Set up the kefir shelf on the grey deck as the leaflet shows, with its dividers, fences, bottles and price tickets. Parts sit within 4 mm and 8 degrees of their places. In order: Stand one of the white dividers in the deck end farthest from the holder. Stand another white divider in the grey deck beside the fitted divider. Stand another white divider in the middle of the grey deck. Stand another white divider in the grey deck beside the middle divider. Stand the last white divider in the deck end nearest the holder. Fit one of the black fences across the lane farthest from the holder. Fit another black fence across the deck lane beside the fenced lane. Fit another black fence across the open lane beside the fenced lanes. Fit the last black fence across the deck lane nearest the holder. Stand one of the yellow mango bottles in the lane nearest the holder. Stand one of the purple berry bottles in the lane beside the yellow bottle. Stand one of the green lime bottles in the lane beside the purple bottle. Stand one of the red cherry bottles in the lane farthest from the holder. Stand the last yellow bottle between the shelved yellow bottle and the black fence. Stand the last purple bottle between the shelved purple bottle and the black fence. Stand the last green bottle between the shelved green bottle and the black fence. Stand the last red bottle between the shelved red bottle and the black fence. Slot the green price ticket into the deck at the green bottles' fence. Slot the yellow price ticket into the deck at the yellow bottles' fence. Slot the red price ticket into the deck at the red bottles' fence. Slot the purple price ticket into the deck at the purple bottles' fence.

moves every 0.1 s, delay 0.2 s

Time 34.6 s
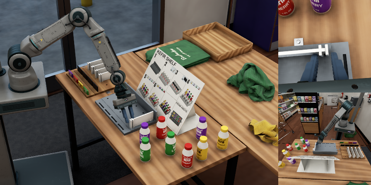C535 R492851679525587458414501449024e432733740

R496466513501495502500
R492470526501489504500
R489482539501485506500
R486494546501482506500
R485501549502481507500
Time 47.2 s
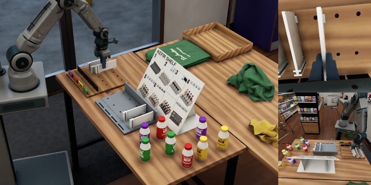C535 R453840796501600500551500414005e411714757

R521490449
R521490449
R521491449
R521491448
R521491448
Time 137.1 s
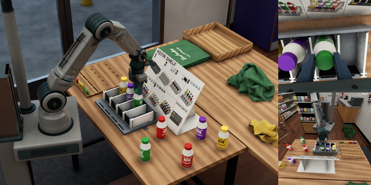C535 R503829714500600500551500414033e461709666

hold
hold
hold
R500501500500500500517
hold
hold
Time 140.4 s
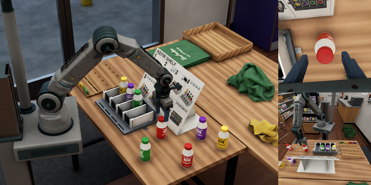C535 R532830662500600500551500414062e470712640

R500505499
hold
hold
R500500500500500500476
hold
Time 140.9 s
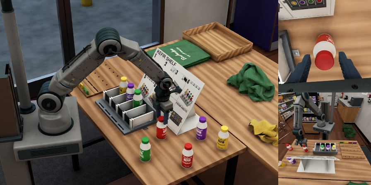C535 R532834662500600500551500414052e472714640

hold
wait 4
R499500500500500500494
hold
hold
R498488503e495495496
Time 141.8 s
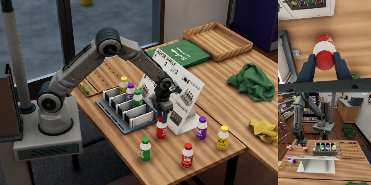C535 R532834662501600500551500414033e472714641

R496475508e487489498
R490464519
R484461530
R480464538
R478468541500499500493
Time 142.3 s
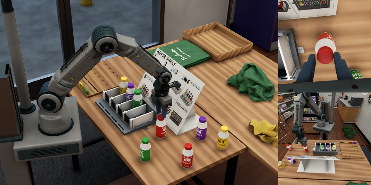C535 R530826665501600500550500414034e467710641

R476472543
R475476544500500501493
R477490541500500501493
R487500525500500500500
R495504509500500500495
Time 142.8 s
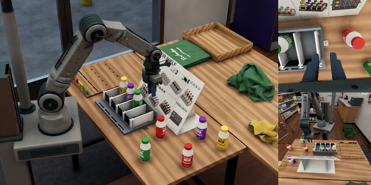C535 R518810686501600500551500414020e456702649

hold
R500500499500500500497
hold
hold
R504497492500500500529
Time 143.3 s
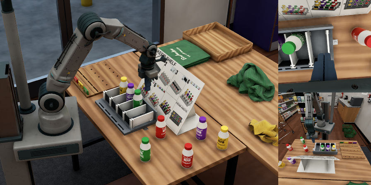C535 R515810693501600500551499414000e455702652

R509496483500500500540
R515504472500500500526
R519514465500500500513
R522522461
R522524460500500500511
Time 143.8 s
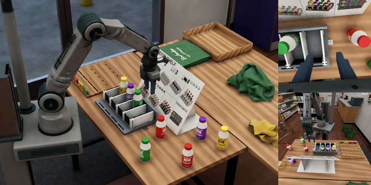C535 R518810687501600500551499414043e456702650

R521527462
R519527466501500500500
R514524475
R509519483
R504511493
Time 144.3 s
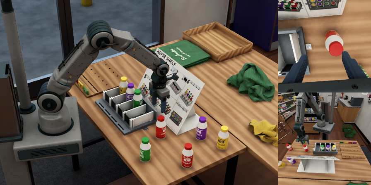C535 R529822667500600500551500414064e465708642

R501504498
hold
hold
hold
hold
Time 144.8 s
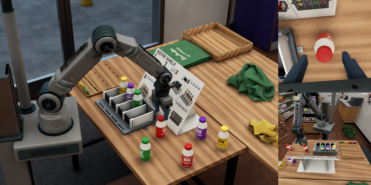C535 R531828663500600500551500414064e469711640

R500507500
R500513500499500500488
R500516500
R499513500
R499509500
R500505500
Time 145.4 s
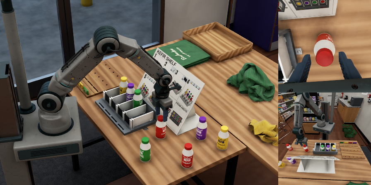C535 R531832663500600499551499414052e471713641

hold
hold
R500500500500500500476
hold
hold
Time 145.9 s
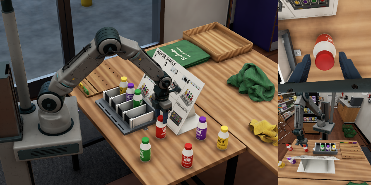C535 R531834663500600499551499414052e472714641

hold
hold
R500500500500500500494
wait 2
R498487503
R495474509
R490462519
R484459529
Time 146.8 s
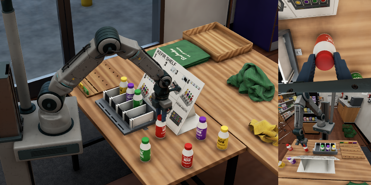C535 R531832664500600499551499414033e471714642

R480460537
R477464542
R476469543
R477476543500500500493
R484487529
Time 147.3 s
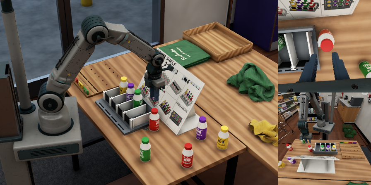C535 R521812681501600499551499414027e459704647

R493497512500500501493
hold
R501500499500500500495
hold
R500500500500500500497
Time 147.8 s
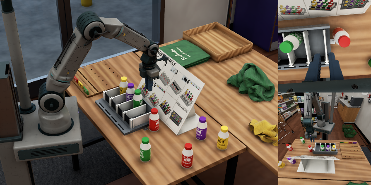C535 R516808690500600499551499414008e454701652

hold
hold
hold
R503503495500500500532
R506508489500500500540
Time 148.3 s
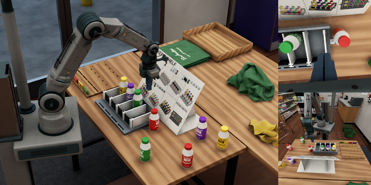C535 R516808690500600499551499414001e454701652

R509519482500500500528
R511529479500500500523
R512536478
R511535479501500500500
R508528484
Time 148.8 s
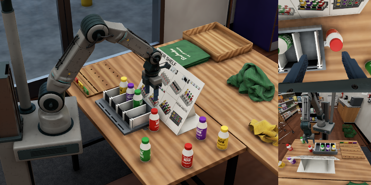C535 R520817683500600499551499414064e458704650

R505520491
R502511496
hold
R500500500
R500500500
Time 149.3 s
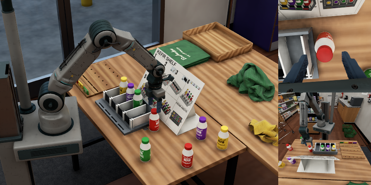C535 R523828677500600500551500414064e466709648

R500501500
R500507500
R501512501500500500488
R501515501
R500512500
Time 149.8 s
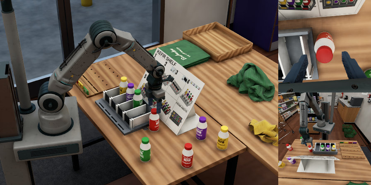C535 R523830677500600500551500414064e466710648

R499509500
R500505500
hold
hold
R499500500500500500474
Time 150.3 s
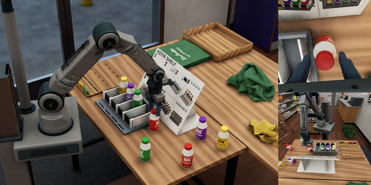C535 R523834677500600500551500414052e470712649

hold
hold
R500500500
hold
R500500500500500500492
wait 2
R500487500500500500490
R500472501
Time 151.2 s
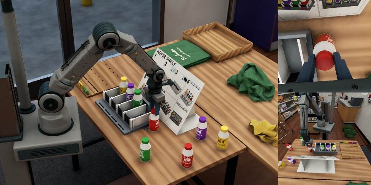C535 R523834677500600500551499414033e469712650

R498456505
R494449511
R488452523
R481463534
R477483542
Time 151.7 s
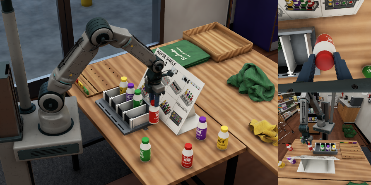C535 R522820679500600500551500414033e461706649

R477503541
R484528528
R492544513
R498544503
R500533500
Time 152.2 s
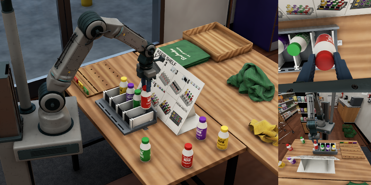C535 R513815698501600499551499414033e456703656

R500516500
R500505499
hold
hold
R500501499
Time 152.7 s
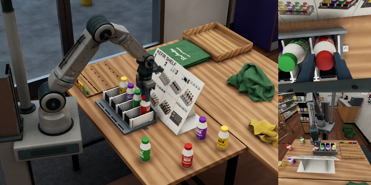C535 R512829698500600500551500414033e463709660

R500503498
R500504498
R500504499
hold
hold
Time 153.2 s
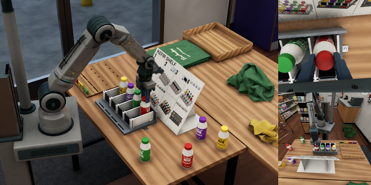C535 R512830698500600500551500414033e463709660

R499501501500500500517
hold
R500500500
hold
hold
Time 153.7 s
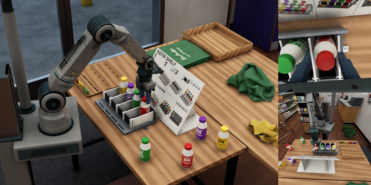C535 R512831698500600500551499414050e464710660

hold
R502488499
R507475496
R519467488501500498500
R532469481502500496503
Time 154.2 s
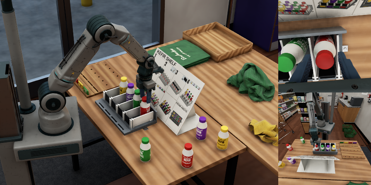C535 R513828698500600500551500414050e463709660

R543479475503500495500e506501478
R549490472504500495500
R552498470504500494500
R551501470504500494503
R550501471503500494500
